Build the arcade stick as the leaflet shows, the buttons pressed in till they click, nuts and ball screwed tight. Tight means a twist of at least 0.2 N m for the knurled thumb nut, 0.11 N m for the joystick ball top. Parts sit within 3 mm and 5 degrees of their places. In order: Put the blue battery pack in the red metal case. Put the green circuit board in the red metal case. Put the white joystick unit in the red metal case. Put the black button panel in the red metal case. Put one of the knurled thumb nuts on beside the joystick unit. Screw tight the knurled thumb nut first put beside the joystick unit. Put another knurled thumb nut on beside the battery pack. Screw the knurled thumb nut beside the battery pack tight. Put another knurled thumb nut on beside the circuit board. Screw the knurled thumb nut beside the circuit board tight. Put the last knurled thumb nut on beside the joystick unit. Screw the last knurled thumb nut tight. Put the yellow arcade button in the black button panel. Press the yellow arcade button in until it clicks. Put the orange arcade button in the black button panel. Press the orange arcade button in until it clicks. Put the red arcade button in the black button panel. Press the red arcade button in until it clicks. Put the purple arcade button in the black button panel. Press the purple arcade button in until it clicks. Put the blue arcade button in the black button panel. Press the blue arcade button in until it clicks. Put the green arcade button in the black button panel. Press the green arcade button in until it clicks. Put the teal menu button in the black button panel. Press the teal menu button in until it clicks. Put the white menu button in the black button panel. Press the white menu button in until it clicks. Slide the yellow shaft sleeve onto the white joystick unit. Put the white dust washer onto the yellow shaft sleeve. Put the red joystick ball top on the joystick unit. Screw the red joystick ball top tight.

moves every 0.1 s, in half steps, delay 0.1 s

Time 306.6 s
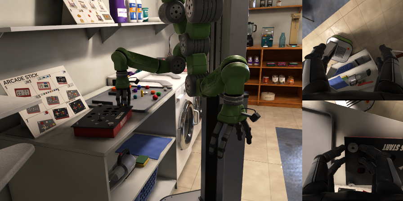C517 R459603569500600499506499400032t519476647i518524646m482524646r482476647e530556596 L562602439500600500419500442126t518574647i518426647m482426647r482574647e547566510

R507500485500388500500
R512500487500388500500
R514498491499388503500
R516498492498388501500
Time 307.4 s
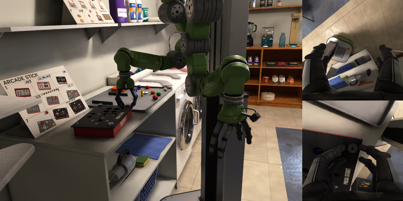C517 R465603565500600500598500520032t519476647i518524646m482524647r482476647e534549598 L562602439500600500419500442126t518574647i518426647m482426647r482574647e547566510

R517500511501386502500e517510507
R513500514500386500500e515508506
R510500516500388500500e511506502
R506500517500388500500e511510502 Le499494503
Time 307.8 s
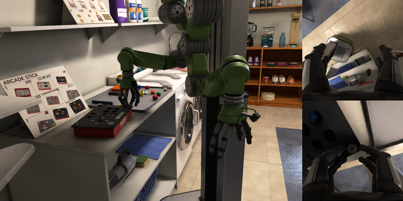C517 R468603568500600499540501592032t519476647i518524646m482524647r482476647e537551599 L562602439500600500419500442126t518574647i518426647m482426647r482574647e547567510

R503500516500398500500e509506501
R500500513500420500500e504504501
R501500508500448500500e502504499
R501500504500478500500
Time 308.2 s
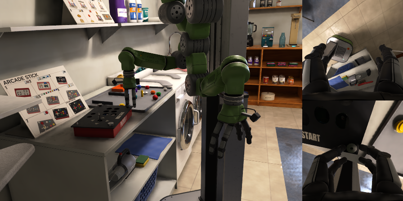C517 R468603570500600499484501599032t519476647i518524646m482524647r482476647e539552599 L562602439500600500419500442126t518574647i518426647m482426647r482574647e547566510

R501500502
hold
hold
R502498499500502500500t500506500i500495500m500494500r500506500
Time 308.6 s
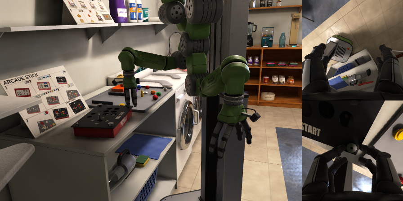C517 R468603571500600499479501598032t519476647i518524646m482524647r482476647e539552599 L562602439500600500419500442126t518574647i518426647m482426647r482574647e547566510

R501498497500506500500t500511500i500490500m500488500r500511500
R501500496500516500500t500508500i500492501m500492500r500508500
R501500496500532500500t500503498i500495498m500494497r500506497
R501500491500566500500t500510495i500485493m500487493r500513493
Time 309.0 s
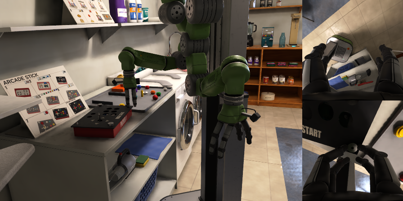C517 R468603570500600499491501600021t519481647i518519647m482514646r482486646e538553599 L562602439500600500419500442126t518574647i518426647m482426647r482574647e547566510

R497500486500598500500t500517491i500475487m500479488r500521488
R495500485500612500500t500518492
R491498486500614500500t500520491i500474488m500485493r500515493
R487498488499614498500
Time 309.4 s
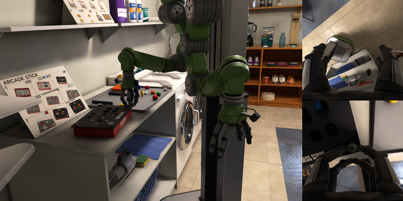C517 R467603566500600500565500576019t518482646i518517645m482505641r482495641e536557598 L562602439500600500419500442126t518574647i518426647m482426647r482574647e547566510

R486498490499614498500
R483498495500614500500r500515493
R483498500500614500500
R482498502500616500500
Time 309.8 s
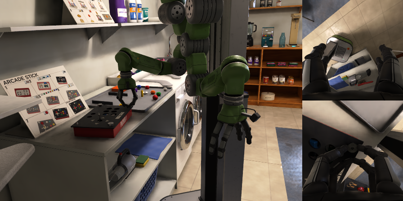C517 R464603565500600499600500501019t518483646i518517646m482505642r482495642e531561596 L562602439500600500419500442126t518574647i518426647m482426647r482574647e547566510

R483500506500616500500
R484500510499614498500
R488498513499614498500e490502495
R491500516502614499500e495496498
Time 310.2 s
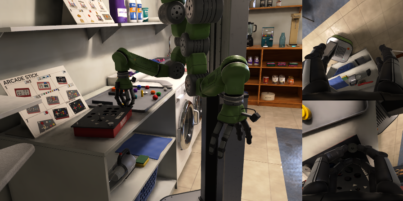C517 R460603566500600499565499424018t518483646i518517646m482506642r482495642e528564595 L562602439500600500419500442126t518574647i518426647m482426647r482574647e547566510

R493500517502614499500t500519492i500473487m500485492e500498500
R498498520500616500500e503500501
R500498519500616500500e505500502
R504500518499614498500e507500502
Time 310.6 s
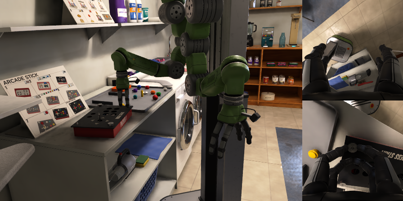C517 R459603570500600499484499401018t518483646i518517646m482506642r482495642e528564595 L562602439500600500419500442126t518574647i518426647m482426647r482574647e547566510

R508500518499614498500e511498502
R512500517500616500500e514500504
R515500512502614499500e517502505
R516498509502614499500e517500505
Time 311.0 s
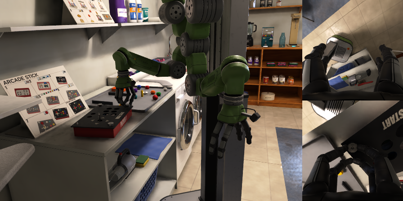C517 R461603573500600500415500447018t518483646i518517646m482506642r482495642e531564596 L562602439500600500419500442126t518574647i518426647m482426647r482574647e547566510

R517500507500614500500e517500505
R518500502500614500500e517502505
R518498498499612498500e512506504
R514500497499592498500
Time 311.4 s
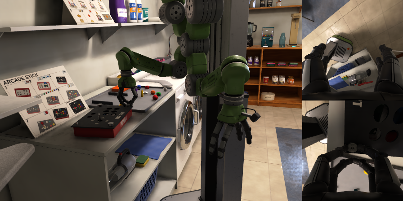C517 R465603574500600500404500529018t518483646i518517646m482506642r482495642e534564597 L562602439500600500419500442126t518574647i518426647m482426647r482574647e547566510

R509500497500566500500
R506500498500536500500
R502500499500512500500
hold
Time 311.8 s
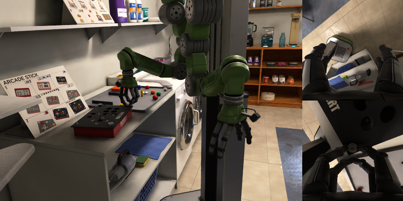C517 R466603573500600500418500558018t518483646i518517646m482506642r482495642e535566597 L562602439500600500419500442126t518574647i518426647m482426647r482574647e547566510

hold
R501498502500498500500t500514494i499479491m500488494r500511494
R499498503500492500500t500505498i500492497m500496498r500504498
R497498503500480500500t500499500i500501500m500501500r500499500
R495498504500464500500t500499500m500501500r500499500
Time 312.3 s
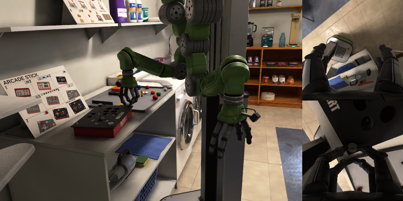C517 R466603573500600500416500554020t518482646i518518646m482506642r482494642e535566597 L562602439500600500419500442126t518574647i518426647m482426647r482574647e547566510

R491500505498432501500t500499500i500502500m500501500r500499500
R487500505498402501500t500499500i500502500m500502500r500498500
R484500501500388500500t500495500i500505500m500508501r500492501
R482498498501384502500t500494500i500506500m500512503r500488503
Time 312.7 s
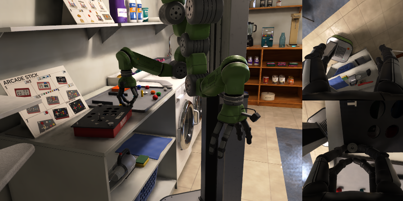C517 R464603574500600499400500499026t518480647i518521646m482509643r482492643e533563596 L562602439500600500419500442126t518574647i518426647m482426647r482574647e547566510

R483498495501384502500t500497500i500504500m500512503r500488503
R486500490500384500500i500500501m500509502r500491502
R489500487500386500500t500501500i500499500m500505501r500495501e490480497
R493500486498384501500i500499500m500503501r500497501e496476499 Le500500500
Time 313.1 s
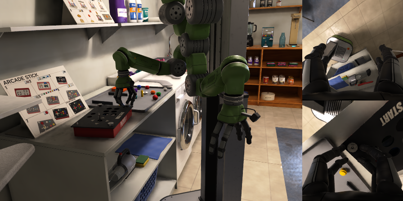C517 R460603572501600500436500423034t518475647i518525647m482522646r482479646e530559596 L562602439500600500419500442126t518574647i518426647m482426647r482574647e547566510

R495498485499384503500r500498501
R499498484499386503500
R502500482500386500500
R507500483500386500500
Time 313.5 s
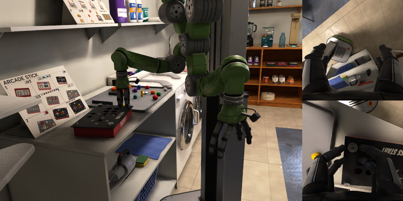C517 R459603568500600499517499402033t518476647i518524646m482523646r482477647e529555595 L562602439500600500419500442126t518574647i518426647m482426647r482574647e547566510

R510500486498386501500
R513498489499386503500
R516498492501386502500
R519498493500384500500
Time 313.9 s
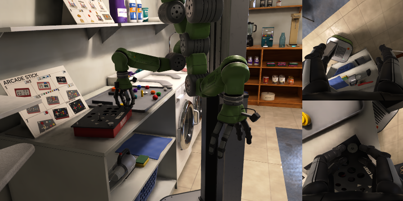C517 R461603565500600500586500449033t518476647i518524646m482523646r482477647e531552596 L562602439500600500419500442126t518574647i518426647m482426647r482574647e547566510

R518500498500384500500
R518500502498386501500
R517500507498386501500e518498509
R516500509500386500500e515510507
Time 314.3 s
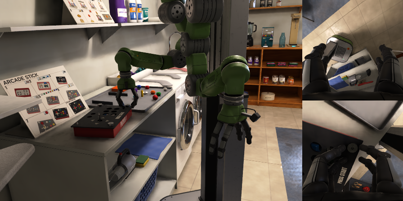C517 R465603565500600499594500534033t518476647i518524646m482523646r482477647e535549598 L562602439500600500419500442126t518574647i518426647m482426647r482574647e547566510

R515500512501384502500e515510506
R512498515500384500500e515506506
R508500518500386500500e511504502
R504500518500388500500e511502501
